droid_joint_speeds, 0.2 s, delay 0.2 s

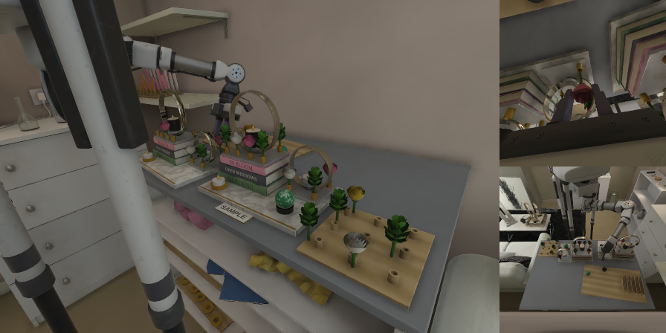R joints -36 105 104 104 65 95 -30, 646 -72 108, -36 23 -91, -54 -84 1, 35. Torso joints 664. Base. Camera -133 -405 351, 88 26 -39, 25 -96 -7

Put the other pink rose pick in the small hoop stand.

[0.00, -0.02, 0.02, 0.00, 0.02, -0.01, 0.00, 0.71, 0.000, 0.000, 0.000, 0.00]
